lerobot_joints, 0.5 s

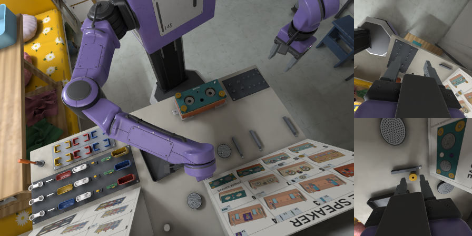R joints 94 41 77 76 -55 -96 -15, 596 -252 39, 0 0 -100, 98 -20 0, 36. L joints 129 48 55 111 84 93 -62, 465 198 141, 0 0 -100, 100 5 0, 63. Torso joints 635. Base. Camera 643 -291 685, -36 11 -93, 54 83 -11
{"right_j1.pos": 94.1, "right_j2.pos": 41.1, "right_j3.pos": 76.6, "right_j4.pos": 76.3, "right_j5.pos": -55.1, "right_j6.pos": -96.3, "right_j7.pos": -15.0, "right_grip.pos": 38, "left_j1.pos": 128.8, "left_j2.pos": 47.9, "left_j3.pos": 55.2, "left_j4.pos": 111.2, "left_j5.pos": 84.5, "left_j6.pos": 93.0, "left_j7.pos": -62.1, "left_grip.pos": 67, "t1.pos": 634.6, "forward.pos": 0.0, "left.pos": 0.0, "turn_left.pos": 0.0}

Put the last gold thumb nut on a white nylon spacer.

{"right_j1.pos": 92.2, "right_j2.pos": 40.6, "right_j3.pos": 75.7, "right_j4.pos": 75.5, "right_j5.pos": -57.3, "right_j6.pos": -92.9, "right_j7.pos": -16.5, "right_grip.pos": 38, "left_j1.pos": 128.8, "left_j2.pos": 47.9, "left_j3.pos": 55.2, "left_j4.pos": 111.2, "left_j5.pos": 84.5, "left_j6.pos": 93.0, "left_j7.pos": -62.1, "left_grip.pos": 67, "t1.pos": 634.6, "forward.pos": 0.0, "left.pos": 0.0, "turn_left.pos": 0.0}
